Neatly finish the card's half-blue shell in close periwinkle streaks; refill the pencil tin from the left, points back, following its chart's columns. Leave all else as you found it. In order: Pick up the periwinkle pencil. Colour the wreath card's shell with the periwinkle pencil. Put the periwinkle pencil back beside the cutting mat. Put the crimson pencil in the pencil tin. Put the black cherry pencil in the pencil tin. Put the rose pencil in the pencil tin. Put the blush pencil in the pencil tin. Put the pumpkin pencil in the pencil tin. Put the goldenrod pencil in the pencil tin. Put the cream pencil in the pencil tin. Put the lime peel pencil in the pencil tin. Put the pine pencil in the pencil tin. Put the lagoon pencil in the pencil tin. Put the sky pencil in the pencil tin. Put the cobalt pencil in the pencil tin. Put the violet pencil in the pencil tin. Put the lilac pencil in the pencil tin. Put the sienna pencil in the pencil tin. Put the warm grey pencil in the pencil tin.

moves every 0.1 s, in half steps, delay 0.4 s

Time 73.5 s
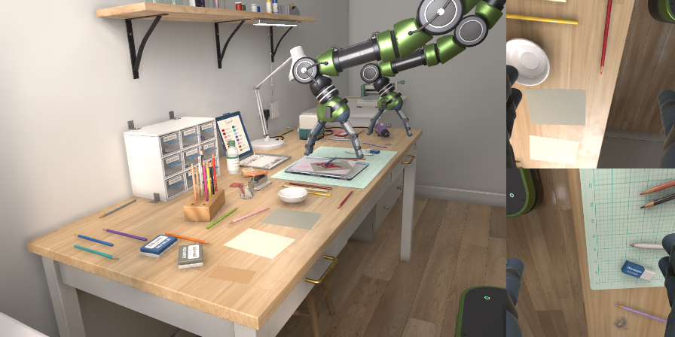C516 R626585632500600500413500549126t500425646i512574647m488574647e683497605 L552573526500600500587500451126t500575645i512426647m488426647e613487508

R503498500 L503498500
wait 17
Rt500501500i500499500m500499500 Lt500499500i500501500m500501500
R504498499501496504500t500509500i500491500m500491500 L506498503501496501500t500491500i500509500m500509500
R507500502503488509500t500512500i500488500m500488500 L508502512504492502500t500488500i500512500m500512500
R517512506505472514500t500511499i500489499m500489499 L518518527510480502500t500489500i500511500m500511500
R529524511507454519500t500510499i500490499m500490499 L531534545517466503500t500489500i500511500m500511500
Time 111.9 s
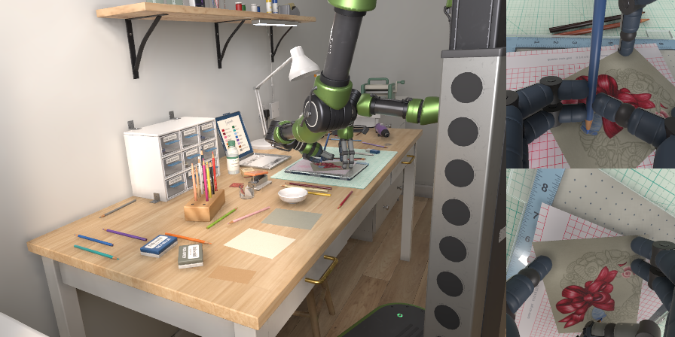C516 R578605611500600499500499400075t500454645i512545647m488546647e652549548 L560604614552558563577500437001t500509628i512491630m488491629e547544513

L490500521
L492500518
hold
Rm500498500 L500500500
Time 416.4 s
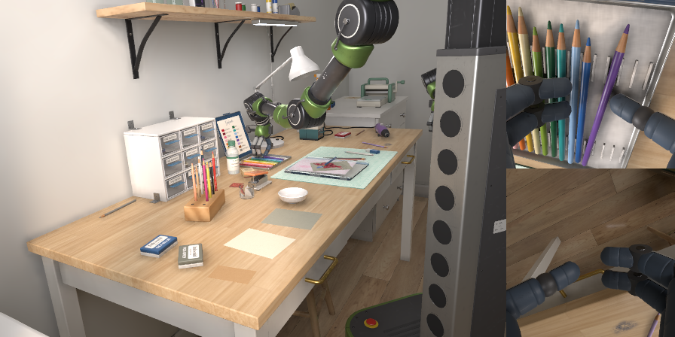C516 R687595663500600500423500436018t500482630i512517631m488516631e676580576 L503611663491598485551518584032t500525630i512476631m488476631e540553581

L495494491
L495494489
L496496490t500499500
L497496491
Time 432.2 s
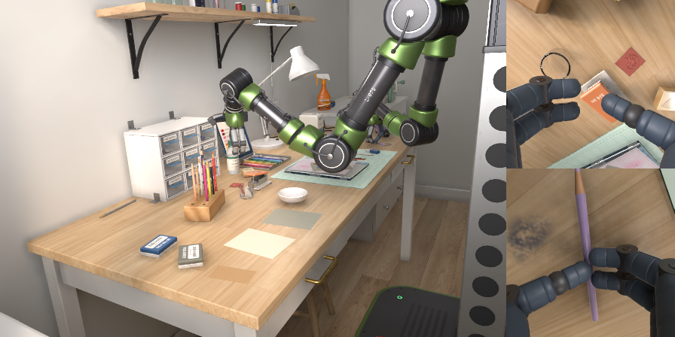C516 R630608692500600500415500448000t500492629i512507631m488507631e644580607 L482580564500600500477500597017t500518630i512483631m488484630e552570515

R386460470516498534500
R361476470517504541500
R347486472516510546500
R342494473513516548500i500486490m500487490
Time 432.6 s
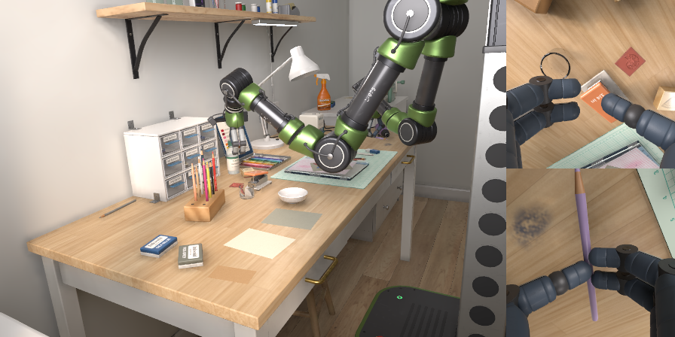C516 R625600691496600503415498447000t500492629i512507631m488507631e643580607 L482580564500600500477500597017t500518630i512483631m488484630e552570515

R341498475510520551500
R344500475504526551500
R345500476500532550500
R348500476495540549500
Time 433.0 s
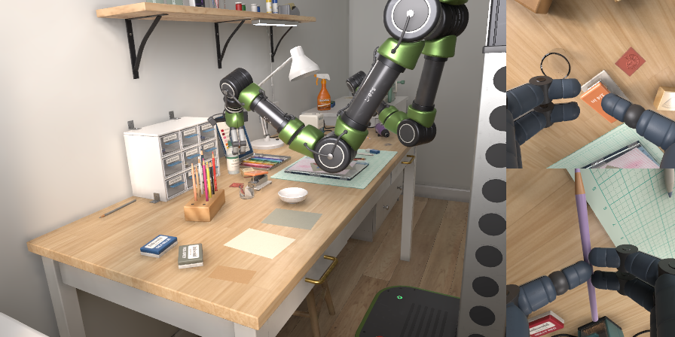C516 R602596687474596513416484448000t500492629i512507631m488507631e641580605 L482580563500600500477500597017t500518630i512483631m488484630e552570515

R351498476492544546500
R355500478488550545500
R361500478483554543500
R368502480481558541500
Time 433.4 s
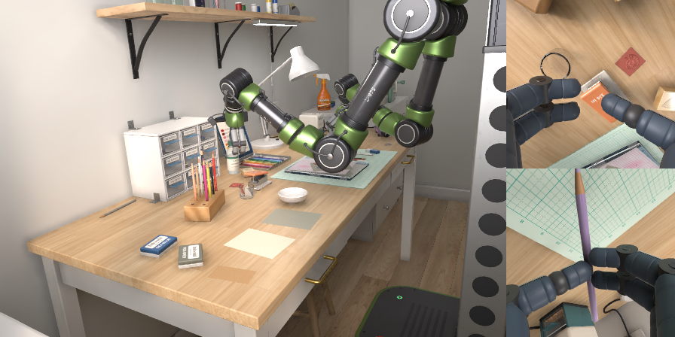C516 R575596683451585521417462460000t500492629i512507631m488507631e637579605 L482580563500600500477500597017t500518630i512483631m488484630e552570515

R375504481476562536500
R383506479474566530500
R392506479472568526500
R400506476470572523500t500513492
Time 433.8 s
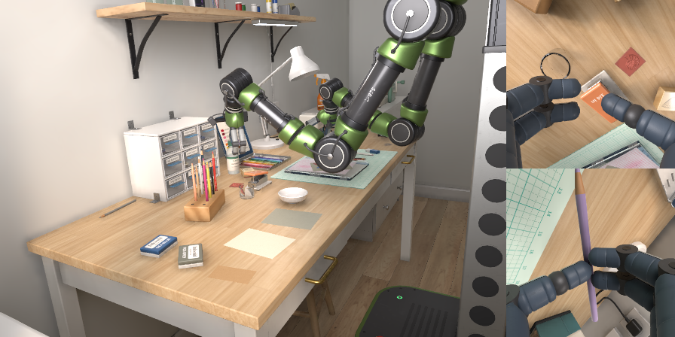C516 R551596679439573532421439487000t500492629i512507631m488507631e630578607 L482580563500600500477500597017t500518630i512483631m488484630e552570515

R410508475468574519500
R420508474466578513500
R430510470463580508500
R441508467462580503500
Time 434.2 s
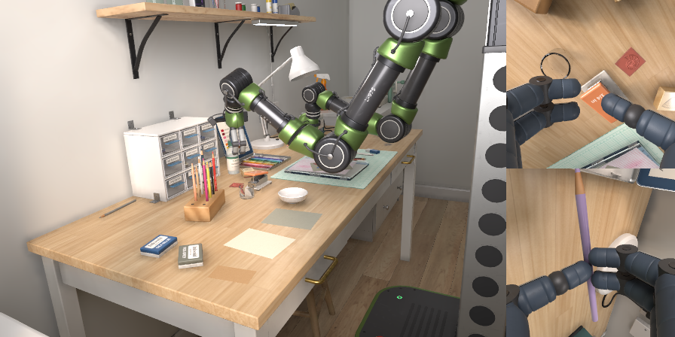C516 R531597676441568544435428524000t500492629i512507631m488507631e619574610 L482580563500600500477500597017t500518630i512483631m488484630e552570515

R450508465459582500500
R460506464456582497500
R470504462453584495500
R478502463449584493500
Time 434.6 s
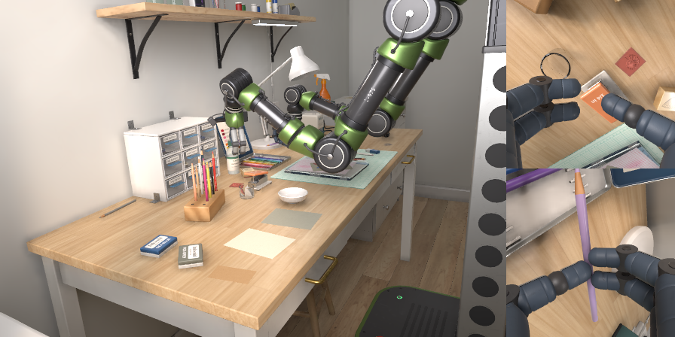C516 R518599672459574553460432562000t500492629i512507631m488507631e606567613 L482580563500600500477500597017t500518630i512483631m488484630e552570515

R485502464446582493500
R492504474442578494500
R496508484441572498500
R500512497446562504500
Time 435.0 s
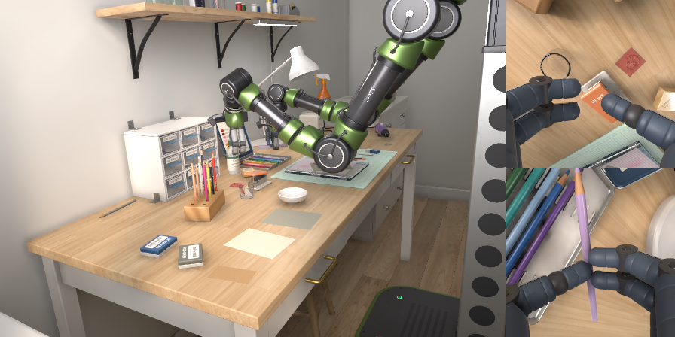C516 R512600666485587547495452587000t500492629i512507631m488507631e594558617 L482580563500600500477500597017t500518630i512483631m488484630e552570515

R503516506455548507500
R505520509467532509500
R504520507480520508500
R504516504
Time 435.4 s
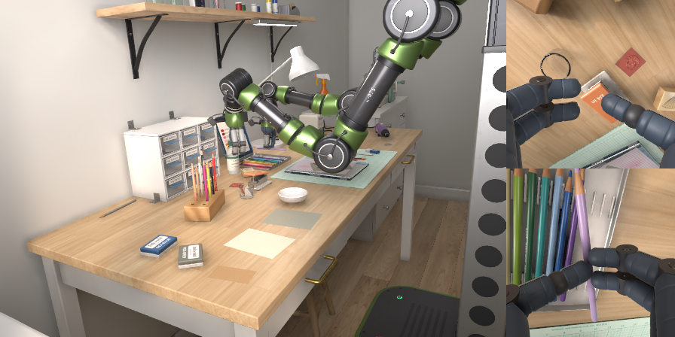C516 R510602661503598519535481592000t500492629i512507631m488507631e590550625 L482580563500600500477500597017t500518630i512483631m488484630e552570515

hold
hold
hold
hold
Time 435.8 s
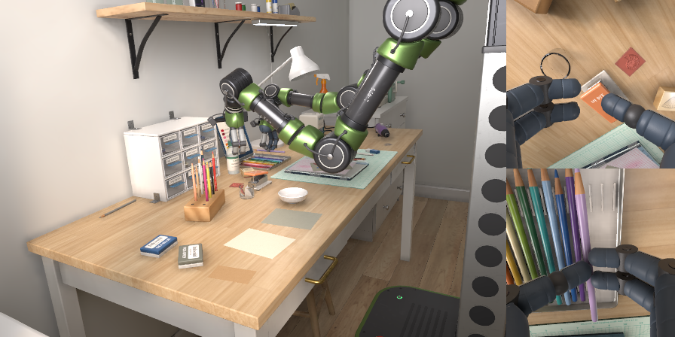C516 R510605662501600501552499585000t500492629i512507631m488507631e592550629 L482580563500600500477500597017t500518630i512483631m488484630e552570515

R501506499
R500514497
R500522497500502500500
R499522499
R500518497
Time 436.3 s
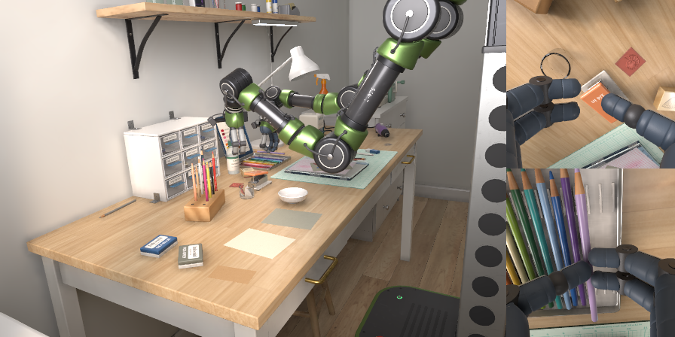C516 R510606662500600500553500585000t500492629i512507631m488507631e592550629 L482580563500600500477500597017t500518630i512483631m488484630e552570515

R500514497
R501508499
hold
hold
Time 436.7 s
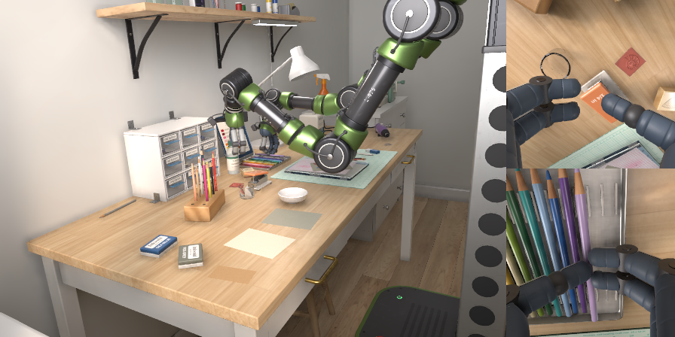C516 R510610662500600500554500584000t500492629i512507631m488507631e591549629 L482580563500600500477500597017t500518630i512483631m488484630e552570515

Rt500510495i500489493m500490493
Rt500503499i500496498m500496498
R501496499t500499500i500501500m500501500
R501494499t500497500i500502500m500502500
